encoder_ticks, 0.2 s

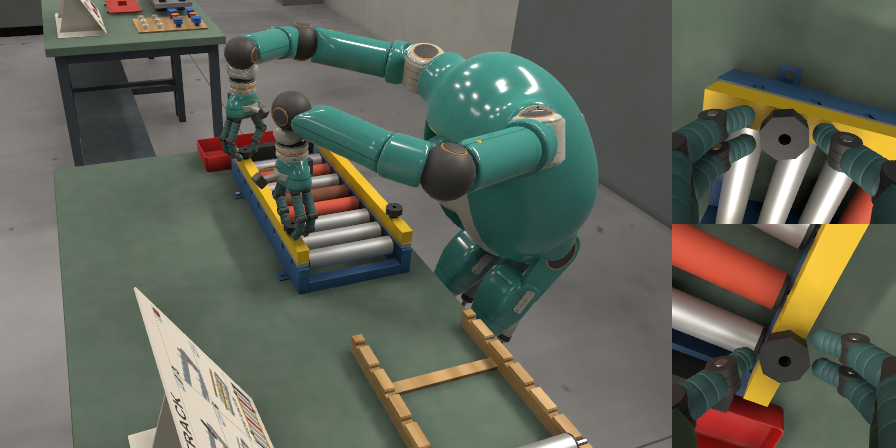R joints 109 65 -65 89 96 -99 23, 560 -215 120, 0 0 -100, 89 46 0, 40, tips 0 -29 145, 12 28 146, -12 28 146. L joints 113 56 -68 86 -84 98 -23, 564 147 120, -1 0 -100, 20 -98 0, 41, tips 0 30 145, 12 -29 147, -12 -28 146. Torso joints 387. Base. Camera 927 1214 796, -34 -79 -51, -93 37 3
3286,2786,1309,3063,3138,923,2306,40,0,-29,145,12,28,146,-12,28,146,3335,2685,1272,3022,1096,3165,1791,41,0,30,145,12,-29,147,-12,-28,146,387,0,0,2048

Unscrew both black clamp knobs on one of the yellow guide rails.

3295,2789,1299,3063,3145,926,2595,40,0,-30,145,12,28,146,-12,28,146,3332,2684,1286,3023,1089,3175,1498,41,0,29,145,12,-29,147,-12,-29,146,386,0,0,2048
